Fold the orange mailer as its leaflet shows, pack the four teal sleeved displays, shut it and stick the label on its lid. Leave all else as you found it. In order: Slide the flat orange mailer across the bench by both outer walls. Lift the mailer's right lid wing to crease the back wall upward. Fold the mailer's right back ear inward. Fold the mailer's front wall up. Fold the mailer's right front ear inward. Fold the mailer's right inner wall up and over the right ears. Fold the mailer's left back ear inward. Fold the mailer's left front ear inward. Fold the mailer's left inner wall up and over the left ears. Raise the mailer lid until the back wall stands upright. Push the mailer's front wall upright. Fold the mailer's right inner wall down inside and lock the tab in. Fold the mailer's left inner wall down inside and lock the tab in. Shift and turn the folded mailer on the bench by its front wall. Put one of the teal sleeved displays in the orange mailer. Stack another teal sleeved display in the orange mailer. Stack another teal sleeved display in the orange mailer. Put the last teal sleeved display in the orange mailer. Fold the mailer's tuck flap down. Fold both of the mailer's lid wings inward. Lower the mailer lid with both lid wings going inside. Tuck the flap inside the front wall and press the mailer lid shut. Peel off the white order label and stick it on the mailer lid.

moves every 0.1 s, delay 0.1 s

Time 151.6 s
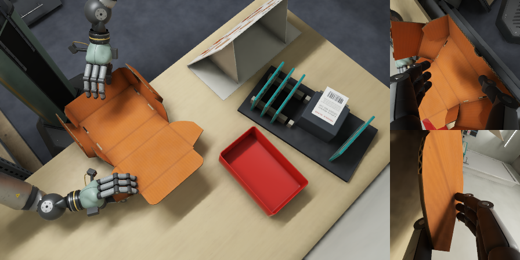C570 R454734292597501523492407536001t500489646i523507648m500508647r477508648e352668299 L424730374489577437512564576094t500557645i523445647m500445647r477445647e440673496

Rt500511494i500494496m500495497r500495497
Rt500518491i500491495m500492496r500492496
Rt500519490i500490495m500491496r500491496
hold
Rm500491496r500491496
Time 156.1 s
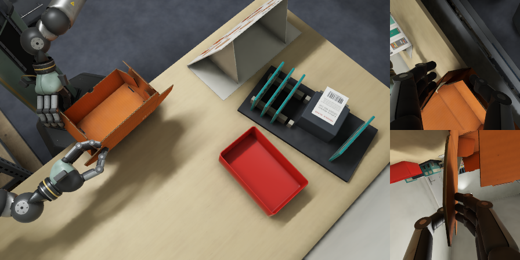C570 R434709316573503568433484573000t500491644i523507647m500506646r477505645e346635282 L395732349509576436514563576065t500539645i523456647m500456647r477455647e430682467

R482496518482495496500 L506497496498497501500t500497501i500499501m500499501
R482497518481495497500 L506497495497496501500t500498501i500498501m500498501r500498501
R483499517481496497500 L506498495497497501500t500497500
R485500514484497497500 L505498496498498501500
R489500510489498499500 L503498497498498501500t500499500i500498500m500498500r500498500
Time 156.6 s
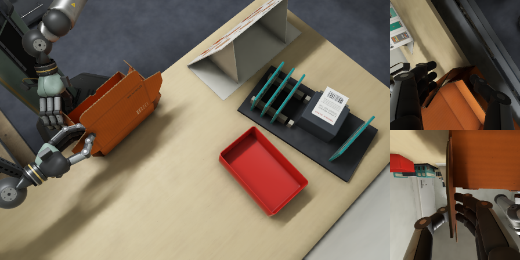C570 R425707325569521569428513568000t500491644i523506647m500506646r477506646e340620281 L397731347511574434508566575066t500540646i523456648m500456648r477455647e430682466

R494500506494499500500 L501498498t500503500i500494500m500494500r500494500
Lt500505500i500493500m500493500r500493500
Li500496500m500496500r500496500
Lr500499500
L501500501499500500500t500504499i500497499m500497499r500499499
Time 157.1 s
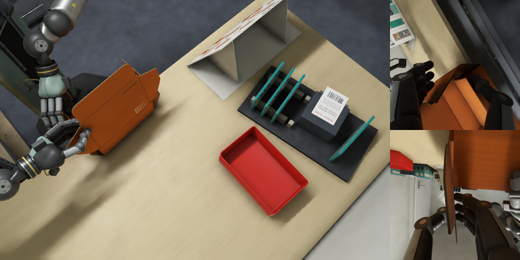C570 R423707327568525568427519566000t500490644i523506647m500506646r477506646e339617281 L398730346511573433506567574077t500545646i523450648m500450648r477449648e430682466

Ri500488494m500492497r500495499 L502500504498497502500i500500498m500500498r500502499
L502500506496493504500r500503499
L502500509493490507500i500503499m500503499r500504499
L503500510492488509500t500502500i500505500m500505500r500501500e502501515
L504500510492487510500t500502500i500506500m500506500r500501500
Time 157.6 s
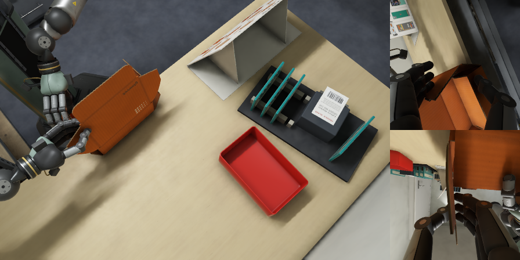C570 R423707327568526568427518566000t500491644i523506647m500506646r477506646e339617281 L399730348513569429488572568079t500548645i523451646m500451646r477450646e430682472

L504501509493486510500i500506500m500506500
L504502508494485510500t500494500i500502500m500502500r500505500
L504502506495485510500t500485499i500505500m500505500r500510500
L504502505495485510500t500479498i500507500m500507500r500513500
L504502504496486510500i500507500m500507500r500511500
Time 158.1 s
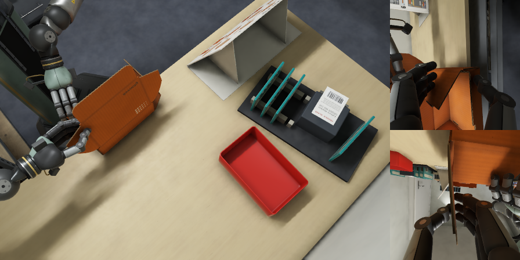C570 R423708327568526568427518566000t500491644i523506647m500506646r477506646e339617281 L402732352520565427454572551061t500539644i523460646m500460646r477457646e425686478

L504502504498486511500t500483497i500510499m500510499r500513499e487508503
L504503504501487512500t500490498i500508499m500508499r500511499e484509502
L504503503503487513500t500495500i500506500m500506500e480511502
L503504503503488514500t500499501r500506500e477512501
L503504503502489512500t500499501i500502500m500502500r500505500e477511500
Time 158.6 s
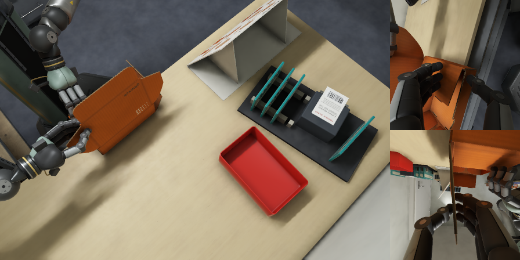C570 R423708327568526568427518566000t500491644i523506647m500506646r477506646e339618281 L405733353521572433429558541045t500531644i523469646m500469646r477465646e416692480

L503504503502490510500i500502500m500502500r500505500e478509499
L501503502501494506500i500501500m500501500r500504500e486506498
L500501501
Ri500487493 Lt500500501r500502500
L500500501500500500500
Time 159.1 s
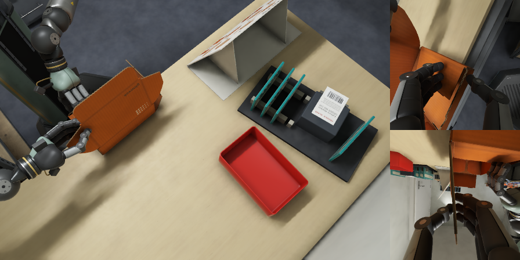C570 R423708327568526568427518566000t500491644i523506647m500506646r477506646e339618281 L406734354520575437421550535044t500532645i523470646m500470646r477467646e410694480

Li500499500m500499500r500501500
L499500501501500501500t500501500
L500502501503498504500
L502503501505496508500
L502504501507496511500
L503505502509495512500
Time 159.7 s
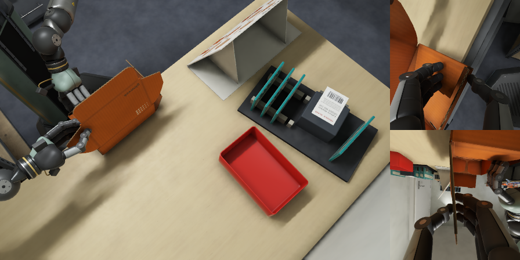C570 R423708327568526568427518566000t500491644i523506647m500506646r477506646e339618281 L407736354514581444414538534046t500533645i523469646m500469646r477467646e399698477

L503505503509495512500
L502505503508495512500t500507500i500492501m500492501r500494500e465501471
L501503502505497508500e489498480
Lt500503500i500496500m500496500r500498500e512497492
L501501501t500503500i500496500m500496500r500498500e523497497
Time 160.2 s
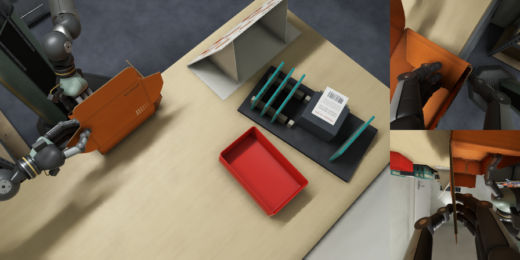C570 R423708327568526568427518566000t500491644i523506647m500506646r477506646e339618281 L408738355504589454407520532057t500538645i523463647m500463647r477463646e388699467

Lt500503500m500496500r500498500e516498498
L500500501500500500500
L499499501m500498500r500498500
Lm500501500
R499499501500500500500 Lm500501500r500498501
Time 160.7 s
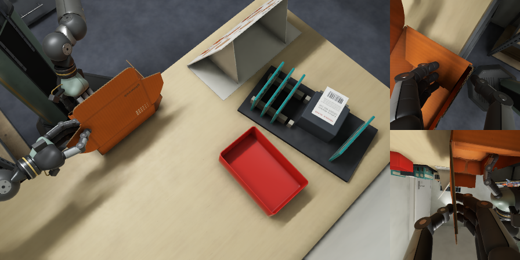C570 R423708327568526568427518566000t500491644i523506647m500506646r477506646e339618281 L408738355504589454407520532063t500541645i523461647m500460647r477461646e392698467

Ri500486493m500492497r500496499
hold
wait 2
Lr500501500
Le514497499
Le525495498
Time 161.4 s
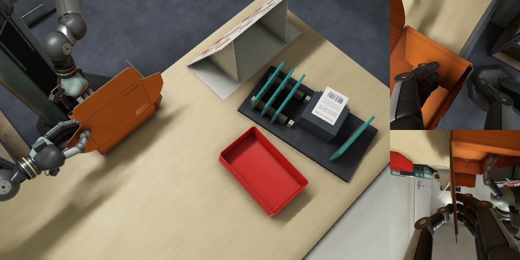C570 R423707327568525568427518566000t500491644i523506647m500506647r477506647e339618281 L408738355504589454407521531063t500541645i523461647m500460647r477459647e394698467

Lr500502500e528493498
L500500501500500500500e528492497
L500500501r500502500e529490497
Le529489496
L500501501500500502500r500502500e524489494
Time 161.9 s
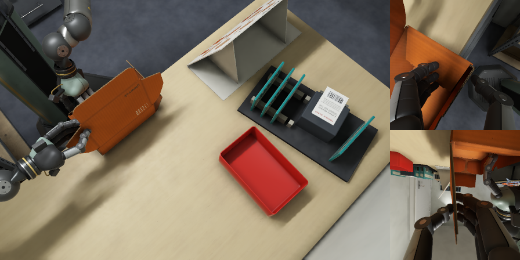C570 R423708327568525568427518566000t500491644i523506647m500506647r477506647e339618281 L408738355504589454407521532063t500541645i523461647m500460647r477460647e410693466

L502504501502499508500e508495489
L502507501503499513500e497498485
L500507501502500514500e500497487
L500506502502500511500i500501500e503497491
Lr500499500
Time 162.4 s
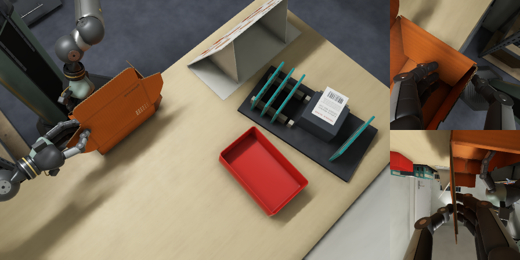C570 R423708327568525568427517566000t500491644i523507647m500506647r477506647e339618281 L409741355488590457405503531063t500541645i523459646m500460647r477461647e413691461

hold
Ri500485492 Li500503501
hold
R499500501t500512495i500490495m500495498r500497499
R498503500502499503500t500503499i500498499m500499500r500499500
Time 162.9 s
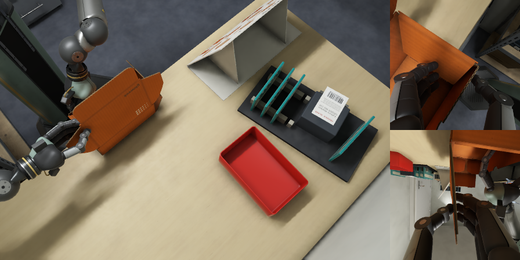C570 R423708327568525569427517566000t500491644i523507647m500506647r477506647e339618281 L409741355487590457405501531063t500541645i523460647m500460647r477461647e413691461

R497507499504498505500t500499500i500501500m500501500r500501500 Li500504500
R496512498505498507500
R495514497507497509500t500501499i500501500m500500499r500499499
R494513497508497509500r500500499
R495512498508497508500t500500499i500502500m500502500r500502500
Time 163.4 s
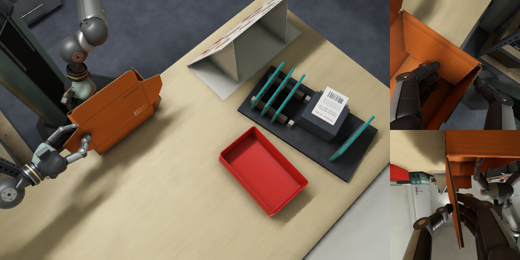C570 R421713325562525574423500564001t500488645i523507647m500507646r477507647e341622281 L408741355487590458405501531063t500541645i523463647m500460647r477461647e413691461

R495512498506496508500t500496499i500506500m500507500r500506500
R496511499504495507500t500498499i500504500m500504500 Li500499500
R497508500500494505500t500495499i500506500m500506500r500506499
R498506501497493503500t500496500i500503500m500503500r500503500
R498506500497493503500t500493500i500506500m500506500r500505500 L499500501i500498500
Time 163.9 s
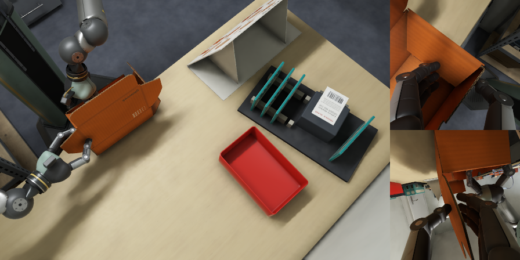C570 R419719324551528581418488556013t500483644i523513647m500513646r477514646e344626281 L408741355487590458405501531063t500541645i523463647m500460647r477461647e412691461

R498506501497493502500t500494500i500504500m500504500r500503500
R499506501496492502500t500491500i500506500m500506500r500506500 Li500498500
R498506501496492503500t500494500i500504500r500504500
R498506501497493503500t500492500i500506500m500506500r500506500
R498507501497493502500t500494500
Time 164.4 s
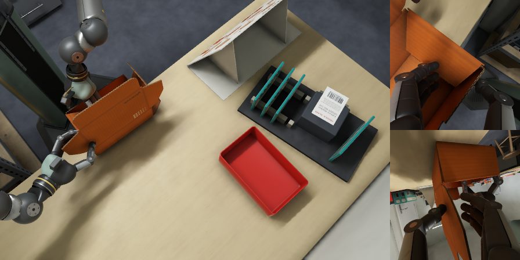C570 R418724324537535586411487544032t500471645i523521647m500521646r477521647e347628281 L408741355487590458405501531063t500541645i523461646m500460647r477461647e412691461

R498507501496492502500t500492500i500507500m500507500r500507500
R498506501496492503500i500505500r500505500
R499506502497493503500t500492500i500507500m500507500r500507500
R499507502496494503500
R499509503496496504500t500494500i500507500m500507500r500507500
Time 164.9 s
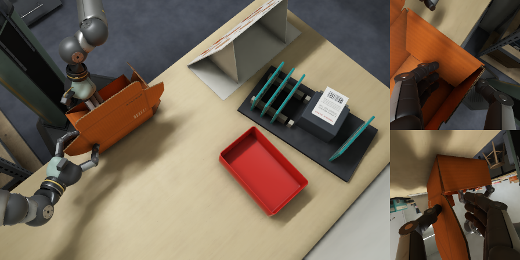C570 R417728324525542587407485534049t500462645i523529647m500529646r477529647e353630281 L408741355487590458405501531063t500541645i523461646m500460647r477461647e412691461

R498510503496498504500t500499500
R498511504496498504500t500498500i500507500m500507500r500507500
R499510504496498504500t500499500 L499500500t500501500i500498501m500499500r500499500
R499511504496498504500t500495500i500507500m500507500r500507500 L501500499
R499510505497499504500t500494500i500506500m500506500r500506500 L502500498500501501500i500498501
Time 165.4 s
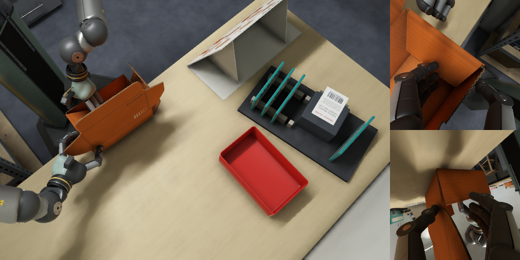C570 R417734325519549585408480532061t500459645i523537647m500537646r477537647e357632281 L409742355487590458405501531064t500542645i523459647m500460647r477460647e412691461

R500509505498502504500t500494500 L503501498501501501500
R500506504499505503500t500497500i500501500m500501500r500501500 L503501497501500501500i500499500
R500503504500507501500 L503500498501500501500
R500501504500507500500t500501501 L502500499
Rt500500501 Lt500498500i500501500
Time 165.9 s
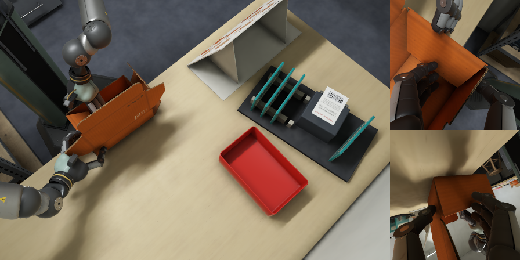C570 R417737326524551583412476540070t500453645i523540647m500541646r477540647e355633281 L410742354485590459405499532066t500544645i523458647m500460647r477460647e413689458

R500500503500501500500t500507500i500497499m500496500r500497499 Lt500497500
Rr500497500 Li500501500m500501500r500501500
Lt500494500i500503500m500503500r500503500
R499499503500501500500t500507499r500498500 L500500499501502501500t500490499i500505499m500505499r500505499
R497500502500504500500t500507500i500499500m500494500 L499501498502506503500t500486498i500507499m500507499r500507499
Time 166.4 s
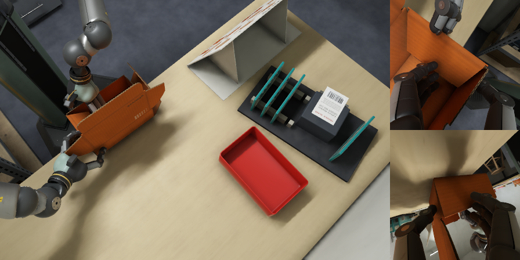C570 R417737326525551582412476541069t500455645i523538646m500542646r477538646e355633281 L410742354484590460406498533063t500543645i523459647m500462646r477462647e414689457

R495501502501507500500 L497502498504509505500t500488499i500506500m500504500r500504500e516484479
R494501502501508500500i500499500 L496502497506513507500m500503500r500503500e526474472
R495501502500507501500 L497502496506513507500t500496500i500504500m500500501r500500501e528469471
L498500497503507504500t500499500i500503500m500499500r500499500e525474483
R498501503500502500500 Lt500501500i500502500m500498500r500498500e523480494
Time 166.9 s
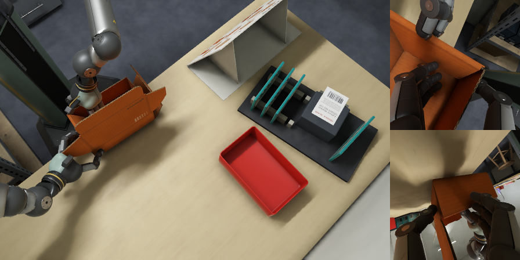C570 R416737326532550580417474550068t500456645i523537646m500541646r477537646e351631281 L408743353469591471414486549054t500538644i523460647m500466646r477466647e425678447

L499499500m500498500r500498500e522481497
Lt500501500i500501500m500498500r500498500e522480496
L499499500e520479495
Le519477494
L499499499501503501500m500499500r500499500e514477489
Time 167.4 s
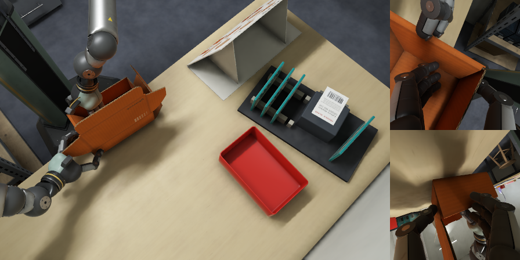C570 R416738326533550580417474550068t500456645i523537646m500542646r477537646e350631281 L408743353469591472414486550058t500540644i523461646m500464646r477464646e436667446

L497500497502509502500t500501500i500499500m500498500r500498500e504480479
L495500495502515502500t500502500m500497500r500496500
L495498494501518501500m500496500r500496500e494480470
L493497493497517498500t500502501i500498501r500496500e497484478
Rt500506499i500498500m500492500r500498500 L491495493492513494500i500497501m500497500
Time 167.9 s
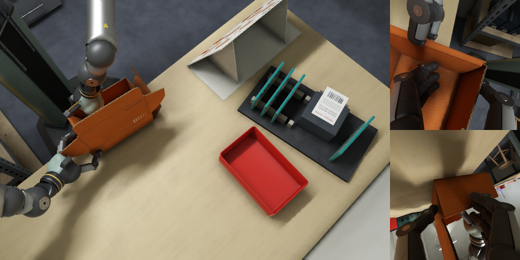C570 R415738325533550580417474550068t500458645i523537646m500544646r477537646e350631281 L408744352464591481428485568065t500543645i523460646m500460646r477460646e438658436

L490493495488509493500
Ri500498500m500489501r500498500 L491493497486507493500
Rt500504500i500498500m500488501r500498500 L492493498488505494500i500500501
Rt500504500 L493495497493503497500t500500499i500500501
L493497496t500495499i500503500m500503500r500502500
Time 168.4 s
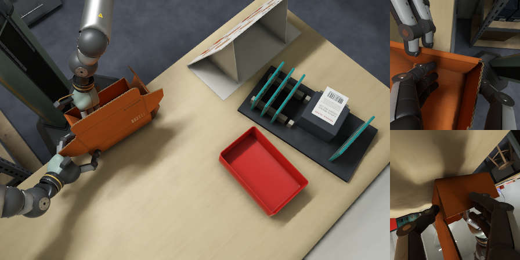C570 R415738325532551580417474550068t500460644i523535646m500546646r477535646e350631281 L407742351473591467432507573069t500546645i523457646m500459646r477459646e442661446

Rt500502500 Lt500490499i500506500m500505500r500505500
Rt500501500m500488500 Lt500484499i500509500m500508500r500508500
R503500506499501499500i500501500r500501500 Lt500486499i500508500m500505500r500505500
R503501506498501498500m500490500r500502500 Lt500490499m500504500r500504500
R503503506497501497500t500501500i500503500m500491500r500503500 L494498497t500494499m500501500r500501500
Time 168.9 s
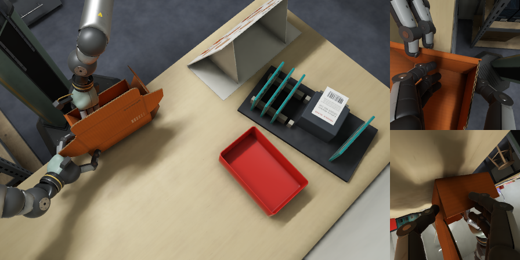C570 R415738325532551580417475550069t500460645i523535646m500547645r477535646e350631281 L407742351473590467432507573057t500541645i523456646m500466646r477466647e442661446

R503506506497501496500t500500501m500492501r500503500 L494499497t500496500i500507500m500499500r500499500
R502508506496501496500m500490501r500503500 L495501497t500497500i500506500
R502508506496501497500m500487502 L495503497t500498500m500498500r500498500
R503504505497501497500t500503500i500499501m500494502r500499501 L494505497
Rt500509499i500496500m500493501r500495500 L494506498t500498500i500505501m500498500r500498500
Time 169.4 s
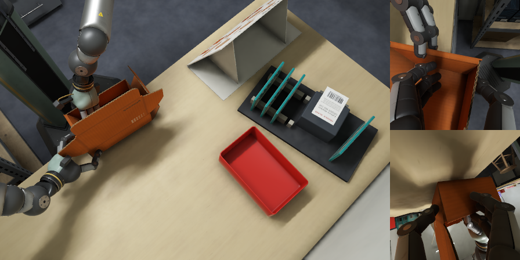C570 R415740325533553578415480550073t500459645i523537646m500549646r477538646e350632281 L407742351473590466432508573060t500542645i523457646m500464646r477464646e442661447

Rt500515498i500493500m500489501r500492500 L494508498
R503502505499502499500t500517497i500492499m500487501r500490499 L494507498t500498500i500504501
Rt500513497i500496499m500488500r500492499 L494505498
R502501506t500509498i500498499r500493499 Lt500498500
Rt500503500i500501501m500489501r500496500 L493503498
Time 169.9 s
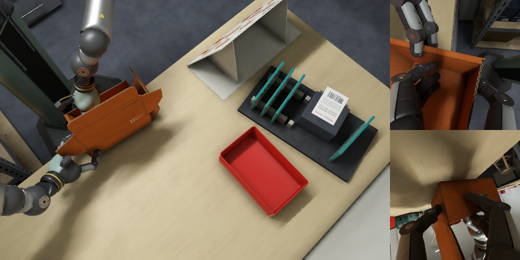C570 R415740325534553578415481550068t500466644i523530645m500552645r477535646e350632281 L408744351473590465432508573062t500543645i523457646m500463646r477463646e441662447

Ri500502501
Rt500502500i500502501r500498500
Rt500501500i500502500m500490501
R503503506m500491501
R503504506t500501500i500502500r500499500
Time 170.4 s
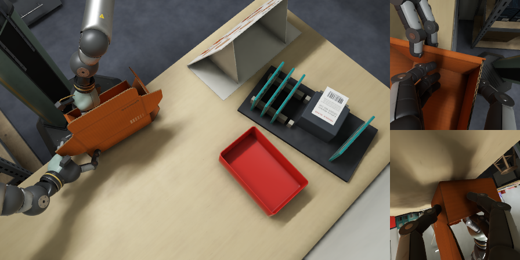C570 R415740325534553578416481550070t500464645i523532646m500552645r477535646e350632281 L407744351473590465432508573062t500543645i523457646m500463646r477463646e441662447

R502505506t500501500
R502505506t500499500 Lt500498500
hold
hold
hold
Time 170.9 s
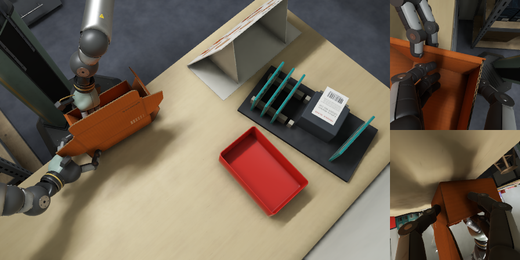C570 R415741325534553578416480550072t500462645i523533646m500553645r477536646e351632281 L407744351473590465432508573062t500543645i523457646m500463646r477463646e441662447

R502506506i500501500
R502507506
R502508505
R502508505
Rm500489502
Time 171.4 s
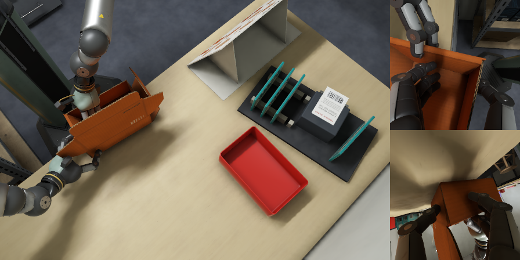C570 R415741325533552579416479549074t500462645i523534646m500554645r477537646e351633281 L407744351473590465432508573062t500543645i523457646m500463646r477463646e441662447

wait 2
R501509505t500501500
R501510505t500502500
R501511505i500499500r500496500
R501512505t500503500m500487502r500495500
hold
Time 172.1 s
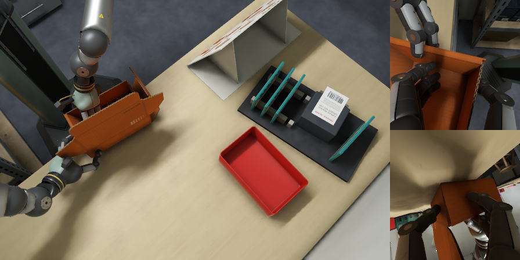C570 R415741325533551579416479549075t500463645i523534646m500555645r477538646e352634282 L407744351473590466432508573062t500543645i523457646m500463646r477463646e441662447

hold
R499509505496503498500
R498507504497505498500t500499500i500502500m500487502r500497501
R497504504497506499500t500494500i500507500m500488501r500502500 L496502499
R496501503498507499500t500491500i500511500m500489501r500506500 L497501501
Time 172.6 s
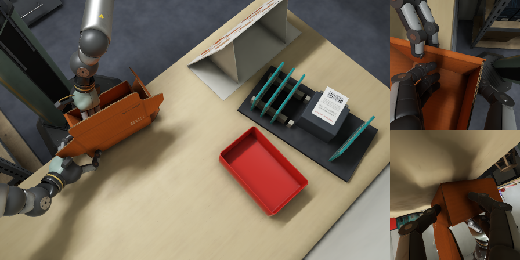C570 R415741325535552578417478552075t500462645i523535646m500555645r477538646e350633281 L407744351473590466433508574062t500543645i523457646m500463646r477463646e441662447

R496498503499507499500t500491500r500507500 L497501504
R496495502499507499500t500494500m500487502r500508501 L497501507
R496493502499507499500t500497500m500486502r500509501 L496500508
R496491500500506500500t500499500m500485501r500509500 L496499508500501500500t500501500i500501500m500496500r500496500
R497492500501505500500m500486501r500503500 L496500505t500501500i500502500
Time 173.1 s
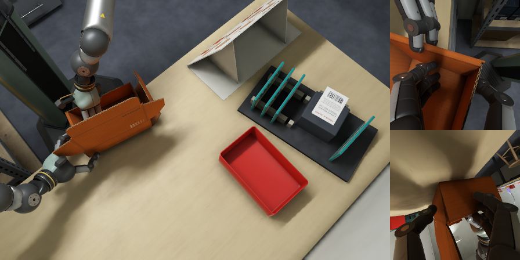C570 R412739325543552574423477560075t500454645i523544646m500547647r477546647e346629281 L407744353472590466433507574061t500542645i523457646m500463646r477463646e442663449

R499495500501504500500r500499500 Lm500496500r500496500
R500497500m500491500
Rm500494500 L497500501i500505500
Rr500498500
R499499501500500500500m500496499r500499500 L499499501500500500500i500506500
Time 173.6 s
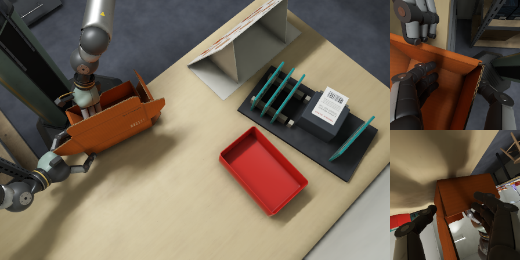C570 R411738325545551573425476562069t500454645i523544646m500541647r477546647e345627281 L407744354472590466433507574066t500542645i523456646m500459646r477459646e442663450

Rm500497499 L499499501i500506500
R500499501m500499499 Li500506500
Rm500501500
Rm500501500
Rm500501500
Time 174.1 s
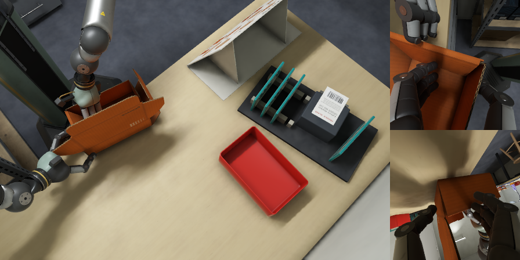C570 R411738325545551573425476562069t500454645i523544646m500541646r477545647e345627281 L407744354472590466433507574066t500543645i523459646m500459646r477459646e442663450

Rm500501500
R502500502m500501500 L497500501500501500500
R503501503499501499500m500502500 L497501501500502500500
hold
Rm500499501
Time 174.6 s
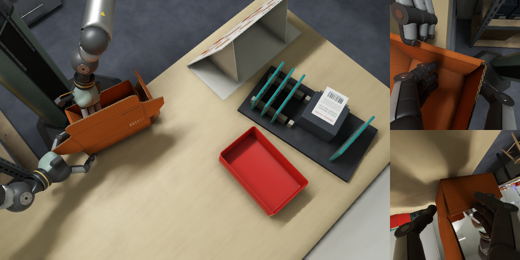C570 R412738325545552573425477562074t500454645i523544646m500545646r477545647e345628281 L407744354472590466434507575066t500543645i523460646m500459646r477459646e442663450

hold
Li500502500
Rt500501500r500499500 Li500502501
R500501504499501500500
R499503505498503499500m500497501
R497504506497504498500
R497505506497504498500 L497500500i500501500
R497505506497504498500m500495500
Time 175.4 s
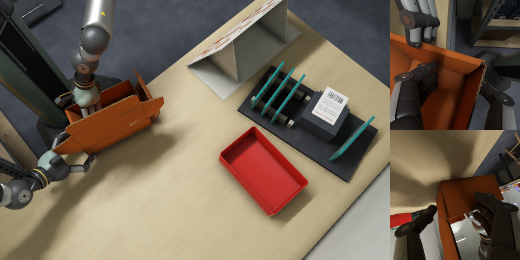C570 R411739325548553570427480565074t500454645i523544646m500546647r477544647e344628281 L407744354472590466434508575066t500543645i523460647m500459646r477459646e442663450

R497504506497504499500
R497506507497504499500m500494500
R498507506m500495501
Li500501501
Rm500495502
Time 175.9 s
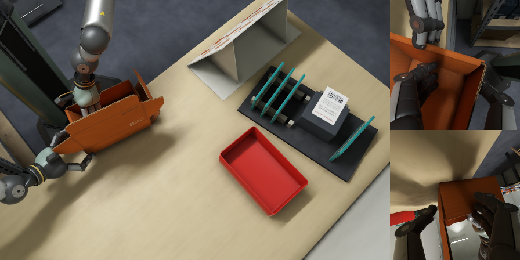C570 R410739326552553567429483568072t500455645i523544646m500545646r477543646e343628281 L407744354472590466434508574066t500543645i523459646m500459646r477459646e442663450

Rr500502500 Lt500499500i500500501
hold
R499507505
R499508505r500503500
R499510505
R499511505
Rm500494503r500503501 Li500499500
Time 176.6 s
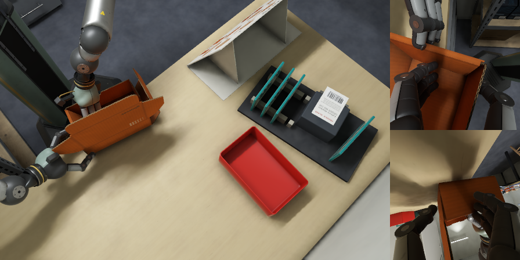C570 R410740326552552568429482568073t500455645i523544646m500545646r477543646e344628281 L407744354472590466434508574066t500543645i523459647m500459646r477459646e442663450

Rr500503501
Rm500493503
hold
hold
R499508507496501500500t500502500i500498500m500494501r500499500
R498505507498501501500t500504500m500497501r500498500 Lt500498500i500502500m500502500r500502500
